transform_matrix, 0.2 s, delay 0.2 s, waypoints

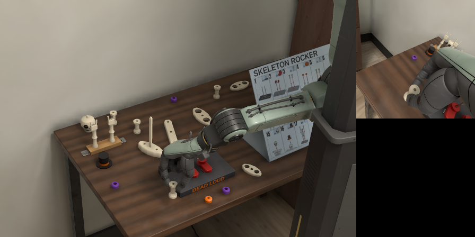R 99 408 96, -13 15 -98, 78 63 -1, 6, tips 20 40 148, 21 77 149, 8 54 76, -14 51 67. Base. Camera -1049 776 1216, 76 -25 -60, -28 -96 3
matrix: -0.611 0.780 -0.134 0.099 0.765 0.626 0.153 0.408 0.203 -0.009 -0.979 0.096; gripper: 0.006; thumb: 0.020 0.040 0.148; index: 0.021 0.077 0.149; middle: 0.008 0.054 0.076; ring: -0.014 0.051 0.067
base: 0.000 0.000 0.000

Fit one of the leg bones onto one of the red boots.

matrix: -0.807 0.562 -0.181 0.115 0.550 0.827 0.120 0.397 0.217 -0.003 -0.976 0.141; gripper: 0.000; thumb: 0.021 0.053 0.144; index: 0.022 0.063 0.145; middle: 0.008 0.053 0.077
